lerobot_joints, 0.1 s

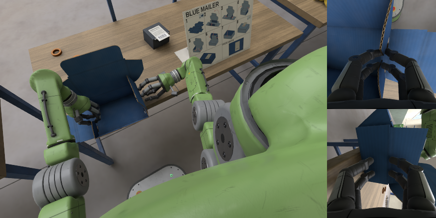R joints 26 -10 73 15 121 -137 -57, 480 -145 867, 6 96 -26, 2 26 96, 34, tips 18 -25 146, 18 25 147, -18 25 146, -18 -25 147. L joints -7 -9 77 35 70 -145 -25, 485 100 840, -17 -17 -97, 4 98 -18, 0, tips 18 13 147, 18 -2 140, -18 -8 143, -18 6 142. Torso joints 660. Base. Camera 89 -32 1487, 40 -22 -89, -48 -88 0
{"right_j1.pos": 26.2, "right_j2.pos": -10.3, "right_j3.pos": 73.0, "right_j4.pos": 14.8, "right_j5.pos": 121.4, "right_j6.pos": -137.5, "right_j7.pos": -56.7, "right_grip.pos": 27, "right_thumb_x.pos": 18.4, "right_thumb_y.pos": -25.1, "right_thumb_z.pos": 146.4, "right_index_x.pos": 18.4, "right_index_y.pos": 25.2, "right_index_z.pos": 146.6, "right_middle_x.pos": -18.4, "right_middle_y.pos": 25.0, "right_middle_z.pos": 146.5, "right_ring_x.pos": -18.4, "right_ring_y.pos": -25.1, "right_ring_z.pos": 146.7, "left_j1.pos": -6.8, "left_j2.pos": -8.7, "left_j3.pos": 76.7, "left_j4.pos": 35.2, "left_j5.pos": 69.9, "left_j6.pos": -145.3, "left_j7.pos": -24.6, "left_grip.pos": 0, "left_thumb_x.pos": 18.3, "left_thumb_y.pos": 13.0, "left_thumb_z.pos": 146.6, "left_index_x.pos": 18.4, "left_index_y.pos": -2.5, "left_index_z.pos": 140.4, "left_middle_x.pos": -18.4, "left_middle_y.pos": -8.2, "left_middle_z.pos": 143.3, "left_ring_x.pos": -18.4, "left_ring_y.pos": 5.8, "left_ring_z.pos": 141.8, "t1.pos": 660.0, "forward.pos": 0.0, "left.pos": 0.0, "turn_left.pos": 0.0}

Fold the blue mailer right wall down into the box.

{"right_j1.pos": 26.4, "right_j2.pos": -11.2, "right_j3.pos": 73.6, "right_j4.pos": 15.0, "right_j5.pos": 121.5, "right_j6.pos": -137.8, "right_j7.pos": -56.6, "right_grip.pos": 27, "right_thumb_x.pos": 18.4, "right_thumb_y.pos": -25.3, "right_thumb_z.pos": 146.4, "right_index_x.pos": 18.4, "right_index_y.pos": 24.5, "right_index_z.pos": 146.6, "right_middle_x.pos": -18.4, "right_middle_y.pos": 26.2, "right_middle_z.pos": 146.7, "right_ring_x.pos": -18.4, "right_ring_y.pos": -24.9, "right_ring_z.pos": 146.8, "left_j1.pos": -7.4, "left_j2.pos": -16.1, "left_j3.pos": 74.0, "left_j4.pos": 49.4, "left_j5.pos": 62.4, "left_j6.pos": -136.9, "left_j7.pos": -31.3, "left_grip.pos": 0, "left_thumb_x.pos": 18.4, "left_thumb_y.pos": -1.0, "left_thumb_z.pos": 141.0, "left_index_x.pos": 18.4, "left_index_y.pos": 12.0, "left_index_z.pos": 132.0, "left_middle_x.pos": -18.4, "left_middle_y.pos": 5.4, "left_middle_z.pos": 136.3, "left_ring_x.pos": -18.4, "left_ring_y.pos": -6.1, "left_ring_z.pos": 135.9, "t1.pos": 659.8, "forward.pos": 0.0, "left.pos": 0.0, "turn_left.pos": 0.0}
